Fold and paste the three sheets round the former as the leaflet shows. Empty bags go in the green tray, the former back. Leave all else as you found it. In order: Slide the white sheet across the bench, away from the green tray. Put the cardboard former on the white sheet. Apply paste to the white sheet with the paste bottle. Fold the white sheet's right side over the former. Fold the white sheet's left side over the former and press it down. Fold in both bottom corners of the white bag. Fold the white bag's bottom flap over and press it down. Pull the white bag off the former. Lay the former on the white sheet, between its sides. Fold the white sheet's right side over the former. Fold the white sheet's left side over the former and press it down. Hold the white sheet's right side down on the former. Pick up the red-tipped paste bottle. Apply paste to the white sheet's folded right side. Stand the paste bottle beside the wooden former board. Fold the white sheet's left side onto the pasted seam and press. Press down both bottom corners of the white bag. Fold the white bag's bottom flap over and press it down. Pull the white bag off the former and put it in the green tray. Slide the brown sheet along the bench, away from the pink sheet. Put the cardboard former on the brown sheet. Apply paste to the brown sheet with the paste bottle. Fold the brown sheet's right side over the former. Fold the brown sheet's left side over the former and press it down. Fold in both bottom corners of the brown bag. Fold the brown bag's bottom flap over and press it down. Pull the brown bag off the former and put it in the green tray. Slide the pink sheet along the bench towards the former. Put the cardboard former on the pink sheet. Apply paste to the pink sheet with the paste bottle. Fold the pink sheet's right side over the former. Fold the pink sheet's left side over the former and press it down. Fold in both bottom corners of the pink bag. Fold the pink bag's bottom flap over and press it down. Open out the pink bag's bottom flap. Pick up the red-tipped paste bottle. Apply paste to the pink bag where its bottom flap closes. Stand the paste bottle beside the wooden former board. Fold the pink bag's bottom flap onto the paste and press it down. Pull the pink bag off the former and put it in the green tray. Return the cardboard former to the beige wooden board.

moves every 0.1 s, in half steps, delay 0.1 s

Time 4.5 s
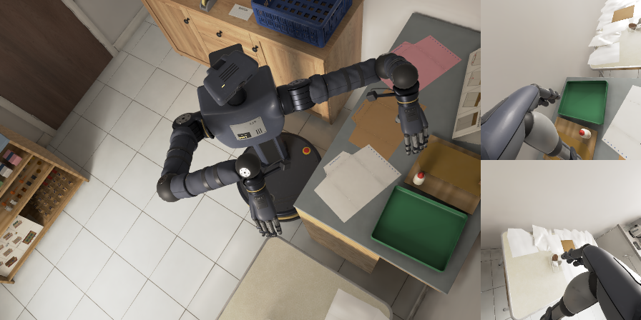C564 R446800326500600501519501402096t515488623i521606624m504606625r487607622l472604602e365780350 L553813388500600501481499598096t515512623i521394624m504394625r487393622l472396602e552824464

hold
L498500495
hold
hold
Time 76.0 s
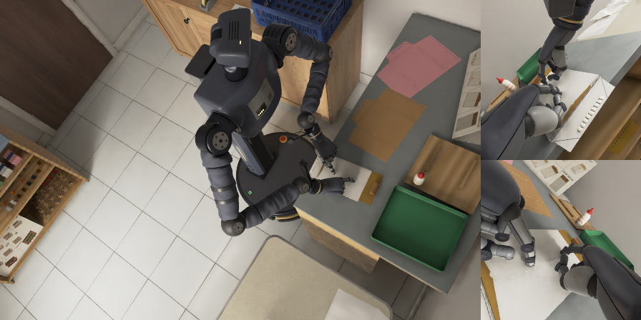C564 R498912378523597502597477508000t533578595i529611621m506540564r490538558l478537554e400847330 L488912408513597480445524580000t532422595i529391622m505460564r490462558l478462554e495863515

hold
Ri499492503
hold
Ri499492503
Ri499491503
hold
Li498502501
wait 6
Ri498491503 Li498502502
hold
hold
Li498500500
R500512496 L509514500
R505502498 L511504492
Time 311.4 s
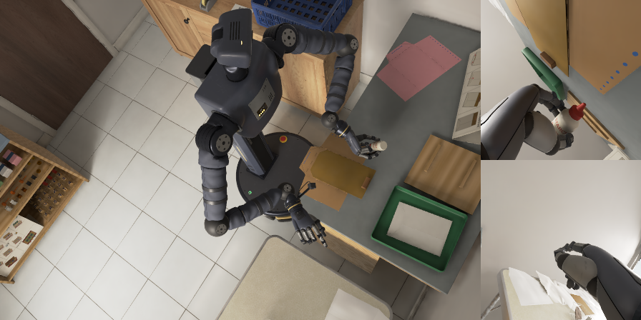C564 R473888320532567433529426440000t536581595i529614619m506539575r490537575l476538575e384846331 L539890412597523496511467594033t514480625i523432626m506432626r490457556l478458551e519846508

Rt497498500i500496502
Rt500498501m500501495l501500494
Rt500498500m500501496r500500499 L500506500
Rl501500498 L499518502
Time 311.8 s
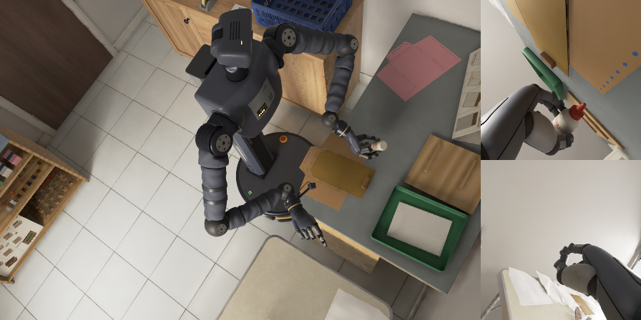C564 R473888320532567433529426440000t533579595i529610621m505540566r490538559l478536557e384846331 L539891412597523496511467594033t514480625i523432626m506432626r490457556l478458551e519846508

Rl501501499 L498530504t501488497m500506497e497504496
L499534502
Rl500501499 L497528501
L493522505
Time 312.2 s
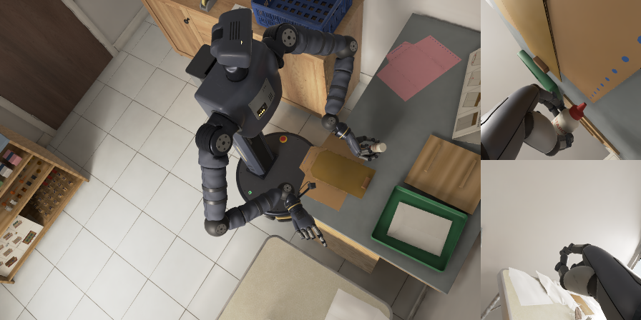C564 R473888320532567433529426440000t533578594i529610621m506540564r490538559l479537556e384846331 L539897413597523496511467594033t515480624i523432626m506432625r490457556l478458551e518847507

L489512508
L484506510
L480502512
L478500513
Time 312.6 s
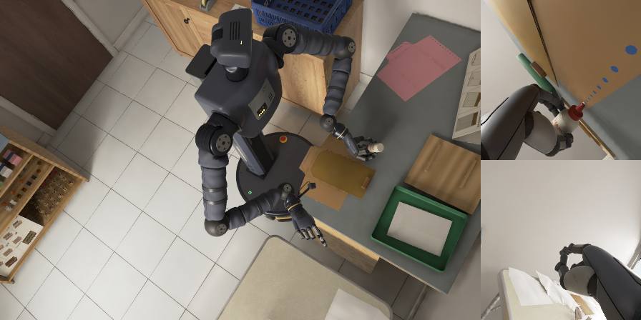C564 R473888320532567433529426440000t533578594i529610621m506540564r490538559l478537555e384846331 L536899414597523496511467594033t514480624i523432625m506432625r490457556l478458551e517849508

L478500513
L477500515
L477500515
L478500513
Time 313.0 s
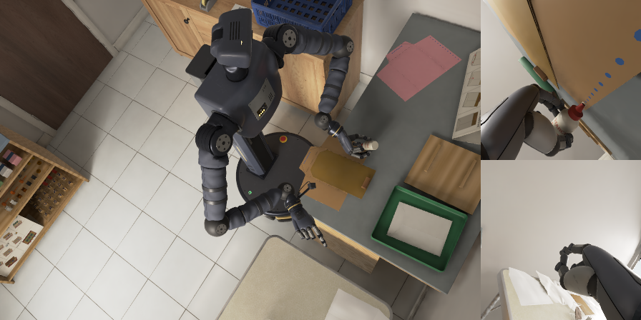C564 R473888320532567433529426440000t533578594i529610621m506540564r490538559l478537555e384846331 L531899418597523496512467594033t514480624i523432625m506432625r490457556l478458551e514850510

L478500513
L478500513
L478500513t502487498
L478502513e497500505
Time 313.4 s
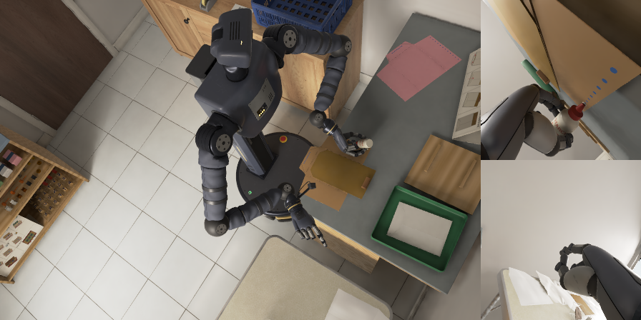C564 R473888320532567433529426440000t533578594i529610621m506540564r490538559l478537555e384846331 L526899420597523496511467594033t514480624i523432625m506432625r490457556l478458551e513851512

L478500513
L478500513
L477502515
L478500513
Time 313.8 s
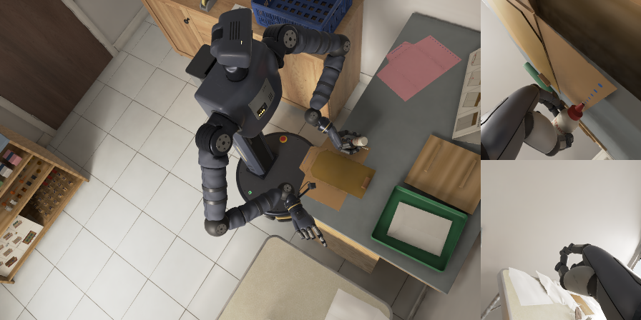C564 R473888320532567433529426440000t533578594i529610621m506540564r490538559l478537555e384846331 L521899423597523496511467594033t514480624i523432625m506432625r490457556l478458551e512851513

L478500513
L478500513
L478500513
L477500515
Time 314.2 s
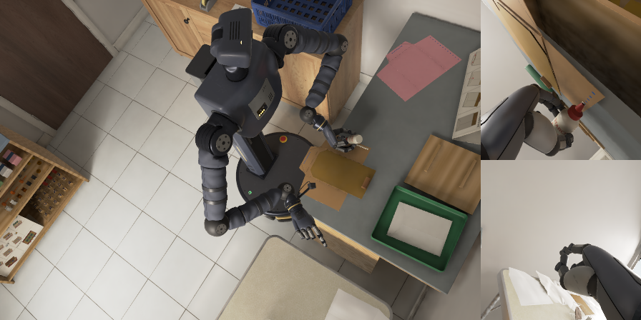C564 R473888320532567433529426440000t533578594i529610621m506540564r490538559l478537555e384846331 L516899426597523496511467594033t514480624i523432625m506432625r490457556l478458551e510852515

L477500515
L478500513
L478500513
L478500513e496504503
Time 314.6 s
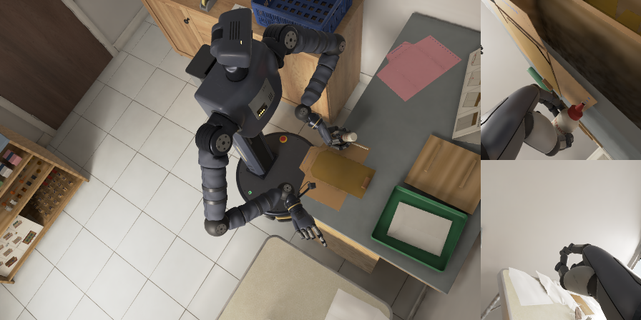C564 R473888320532567433529426440000t533578594i529610621m506540564r490538559l478537555e384846331 L511899429597523496511467594033t514480624i523432625m506432625r490457556l478458551e507853517

L478502513
L478500513
L477500515
L478500513t503488498
